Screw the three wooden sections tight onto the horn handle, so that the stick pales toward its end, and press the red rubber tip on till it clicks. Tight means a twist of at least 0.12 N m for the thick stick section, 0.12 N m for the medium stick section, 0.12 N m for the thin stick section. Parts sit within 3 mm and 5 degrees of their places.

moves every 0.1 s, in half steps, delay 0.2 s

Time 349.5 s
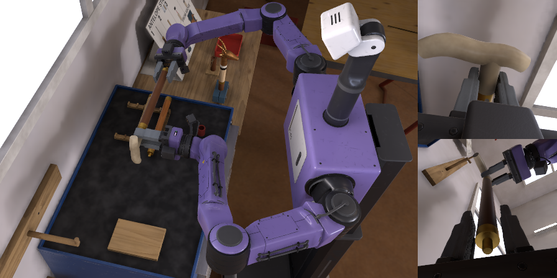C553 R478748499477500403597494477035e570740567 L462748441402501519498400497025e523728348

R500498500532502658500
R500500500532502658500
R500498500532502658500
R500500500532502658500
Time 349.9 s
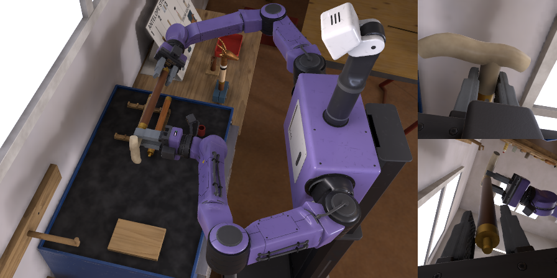C553 R479750499477498403567572483035e570740567 L462748441402501519498400497025e523728348

R502498500533502660500
R502500500533502660500
R502500500533502660500e504512500
R502500500532502658500
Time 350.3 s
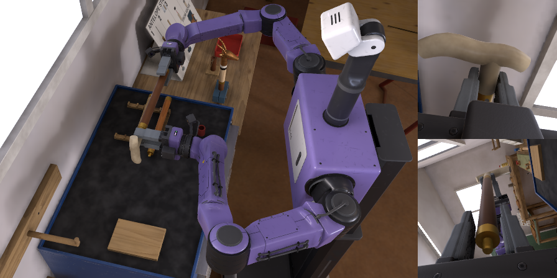C553 R479752499478497402490600499035e570741567 L462748441402501519498400497025e523728348

R502500500532502658500
R502500500532502658500
R502500500532502658500
R502500500532502658500
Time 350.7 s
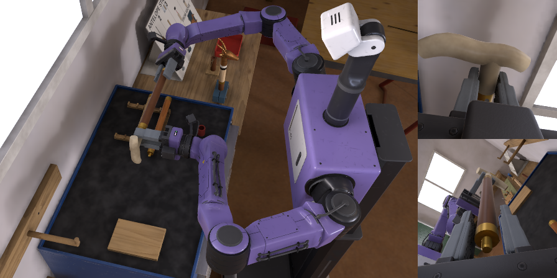C553 R477753499480497402420557515035e570743567 L462748441402501519498400497025e523728348

R500498500532500652479
R500500500523500613500
hold
hold
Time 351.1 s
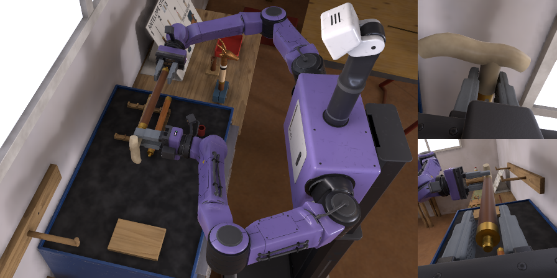C553 R475752500481498402405477519023e570744567 L462748441402501519498400497025e523728348

R502498498500500502500
R502498498491500457500
R502498498481498409500
R502500498472498370500e502500500
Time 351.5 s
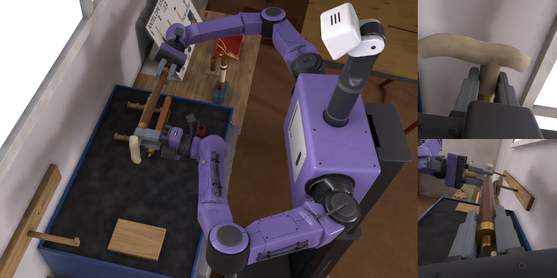C553 R475752500481499402410460518023e571744567 L462748441402501519498400497025e523728348

R502500500468498352500
R502502498468498344500 L500500500
R500500498468498342500
R500500498468498342500
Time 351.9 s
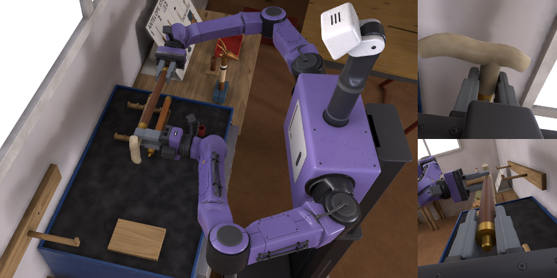C553 R476753499480497402405525519023e571743567 L462748441402501519498400497025e523728348

R500498498468498342500
R500498498468498342500
R502498500468496342500
R502500500468496342500
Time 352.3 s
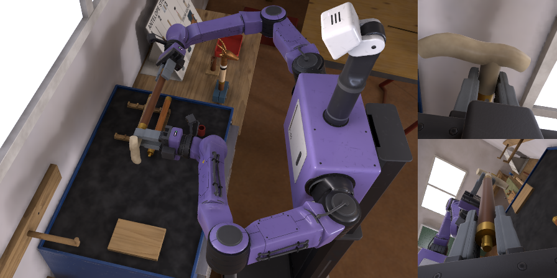C553 R478753499478497402456590507023e570742567 L462748441402501519498400497025e523728348

R502500500467496340500
R502498500467496340500
R502498500467498340500
R502498500468498342500e502498500
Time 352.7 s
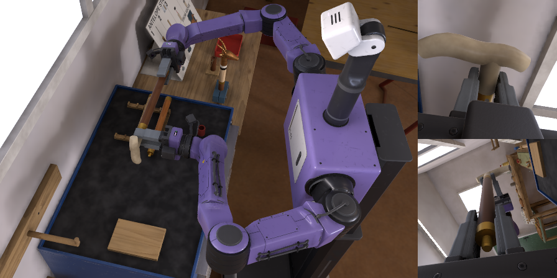C553 R479751499477498403538592489023e570740567 L462748441402501519498400497025e523728348

R502500498468498342500
R502500498468496342500
R500500498468496342500
R500500498468496342500
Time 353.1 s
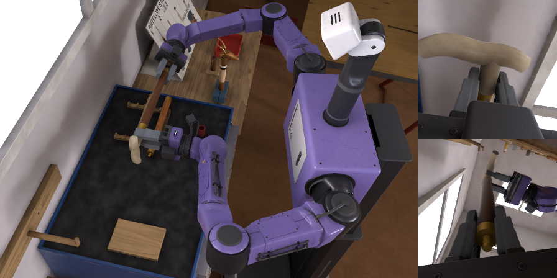C553 R479748499476500403595520477023e570740567 L462748441402501519498400497025e523728348

R502500498468496342500
R502500498467496340500
R502500498467496340500
R502500498467496340500
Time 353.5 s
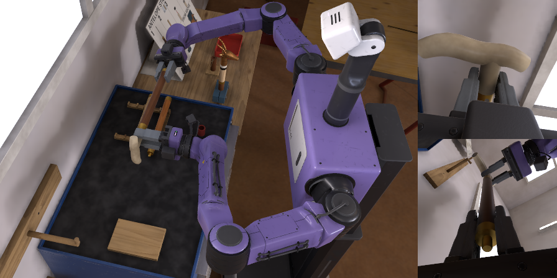C553 R476748499478501403577438482023e570738567 L462748441402501519498400497025e523728348

R502498498468496350500
R502498500477498389500
R502498500487498433500
hold
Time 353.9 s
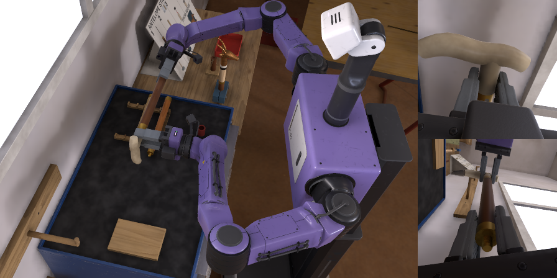C553 R475749499480501402517402495023e570737567 L462748441402501520498400497025e523728348

hold
hold
L500498500502500504500
hold
